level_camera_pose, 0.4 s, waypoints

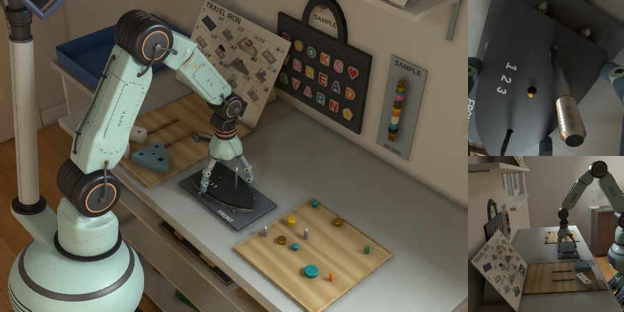R -16 1212 1435, 1 100 -1, 78 0 63, 132, tips 0 -80 146, 61 36 148, -61 35 149. Base. Camera 1261, 0 62 78, 100 0 0
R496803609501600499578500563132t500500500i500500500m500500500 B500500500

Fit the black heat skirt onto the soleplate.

R496803609501600499578500563142t500497501i509505499m491504499 B499500500
